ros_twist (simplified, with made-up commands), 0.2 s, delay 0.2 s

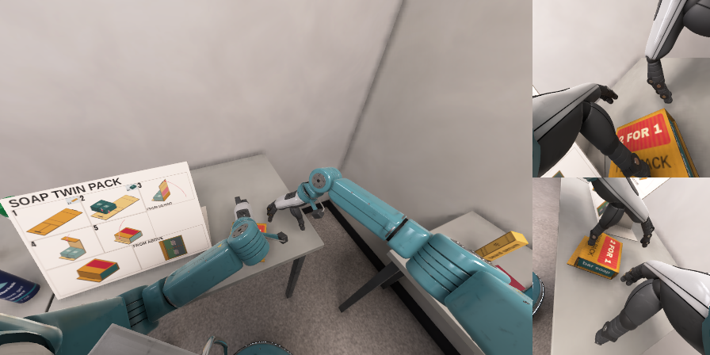R 495 34 52, -14 -8 -99, 16 98 -10, 96, tips 15 -12 123, 22 103 125, 4 107 125. L 450 163 70, 23 14 -96, -83 -49 -27, 96, tips 15 24 117, 21 -117 117, 4 -118 118. Base. Head 14 43. Camera 143 19 584, 71 17 -68, 23 -97 0

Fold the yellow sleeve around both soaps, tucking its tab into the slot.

right_twist: {linear: {x: -0.065, y: -0.113, z: 0.065}, angular: {x: 0.05, y: -0.21, z: -0.02}}
right_gripper: {position: 0.096}
right_thumb: {thumb_x: 0.000, thumb_y: 0.000, thumb_z: 0.000}
right_index: {index_x: 0.000, index_y: 0.000, index_z: 0.000}
right_middle: {middle_x: 0.000, middle_y: 0.000, middle_z: 0.000}
left_twist: {linear: {x: -0.009, y: -0.002, z: -0.022}, angular: {x: 0.00, y: 0.00, z: 0.00}}
left_gripper: {position: 0.096}
left_thumb: {thumb_x: 0.000, thumb_y: 0.000, thumb_z: 0.000}
left_index: {index_x: 0.000, index_y: 0.000, index_z: 0.000}
left_middle: {middle_x: 0.000, middle_y: 0.000, middle_z: 0.000}
cmd_vel: {linear: {x: 0.000, y: 0.000}, angular: {z: 0.00}}
head: {pan: 0.00, tilt: 0.00}
